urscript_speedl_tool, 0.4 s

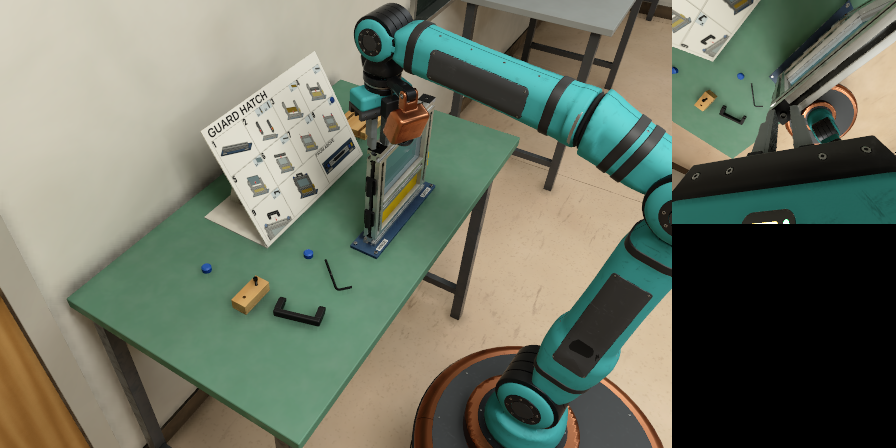R 83 690 979, 0 100 0, 87 0 49, 19. Camera 977, 0 68 73, 100 0 0

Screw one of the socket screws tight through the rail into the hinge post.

speedl(in_tool([0.000, 0.000, 0.000, 0.00, 0.00, -0.05]), a=5)
rq_move(212)
